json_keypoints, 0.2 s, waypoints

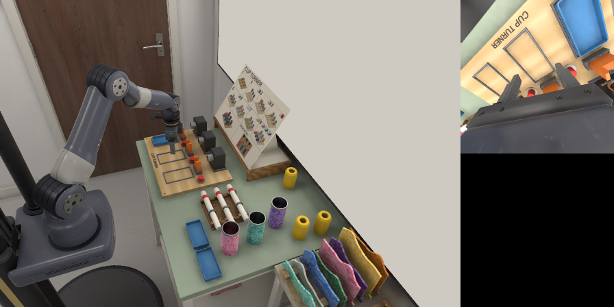R 476 326 76, 0 0 -100, 33 94 0, 74. Base. Camera 260 -776 977, 31 70 -65, 93 -37 5
{"arm": {"points": [476.0, 325.5, 195.9, 460.7, 281.3, 75.9, 491.9, 369.9, 76.0]}, "base": [0.0, 0.0, 0.000]}

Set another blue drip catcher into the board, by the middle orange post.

{"arm": {"points": [472.5, 273.5, 205.2, 450.8, 231.9, 85.2, 494.7, 314.9, 85.2]}}
